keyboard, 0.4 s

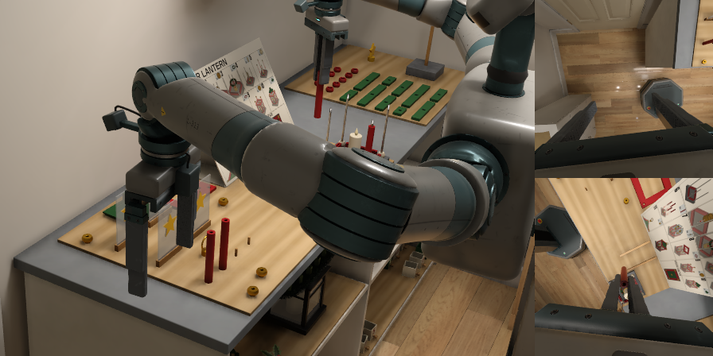R 195 761 2007, 2 100 0, -47 1 88, 17. L -96 676 1012, 0 100 0, 38 0 93, 128. Base. Camera 1068, 4 47 88, 100 -8 0

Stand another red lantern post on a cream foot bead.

R> d29 r2 w59 e7 x4
